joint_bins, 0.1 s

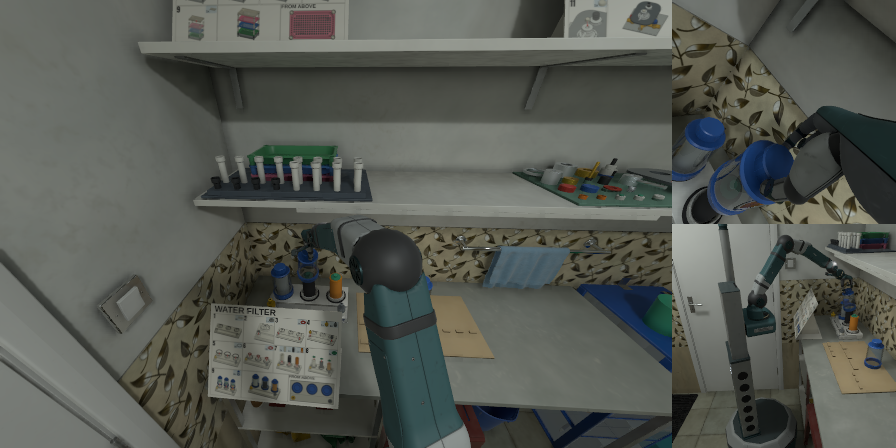R joints -4 27 94 7 0, 730 65 315, 25 2 -97, 96 7 25, 28, tips 15 17 124, 15 75 125, 7 45 63. Torso joints 731. Base. Camera 27 149 847, 83 -23 -50, -27 -96 0

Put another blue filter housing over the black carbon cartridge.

128 132 125 128 128 34 128 128 128 128 128 128 128 128 128 128 128 128 128
